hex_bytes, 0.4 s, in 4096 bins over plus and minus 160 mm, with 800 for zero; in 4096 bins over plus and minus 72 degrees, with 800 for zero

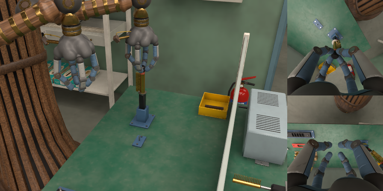R -228 476 903, 0 100 0, 90 0 44, 36, tips 0 -28 179, 27 0 179, 0 28 179, -28 0 179. L -9 516 1122, 1 100 0, -96 1 27, 19, tips 0 18 178, 19 0 178, 0 -20 178, -20 0 179. Camera 1550, 0 50 86, 100 1 0

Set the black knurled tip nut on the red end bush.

800800800800800800D1A8008008008008008008008008008008008007FF7FF8037F8801D3CFB18008008008008008008008008007FB7F17FE
